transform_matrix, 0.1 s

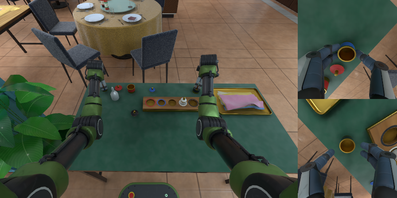R 741 -338 80, -1 0 -100, -88 47 1, 64, tips 0 -41 145, 12 40 146, -12 40 147. L 760 319 39, 0 1 -100, 91 41 0, 34, tips 0 26 145, 12 -25 147, -12 -25 146. Base. Head 0 52. Camera 111 0 727, 61 0 -79, 0 -100 0
right matrix: -0.472 -0.881 -0.009 0.741 -0.881 0.472 -0.002 -0.338 0.006 0.007 -1.000 0.080; gripper: 0.064; thumb: 0.000 -0.041 0.145; index: 0.012 0.040 0.146; middle: -0.012 0.040 0.147
left matrix: -0.413 0.911 0.001 0.760 0.911 0.413 0.006 0.319 0.005 0.004 -1.000 0.039; gripper: 0.034; thumb: 0.000 0.026 0.145; index: 0.012 -0.025 0.147; middle: -0.012 -0.025 0.146
base: 0.000 0.000 0.000
head: -0.002 0.907

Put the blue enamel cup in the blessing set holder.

right matrix: -0.472 -0.881 -0.008 0.741 -0.881 0.472 -0.002 -0.338 0.006 0.006 -1.000 0.075; gripper: 0.063; thumb: 0.000 -0.039 0.145; index: 0.012 0.038 0.146; middle: -0.012 0.039 0.147
left matrix: -0.413 0.911 0.002 0.760 0.911 0.413 0.005 0.318 0.004 0.003 -1.000 0.055; gripper: 0.019; thumb: 0.000 0.018 0.143; index: 0.012 -0.019 0.145; middle: -0.012 -0.019 0.145
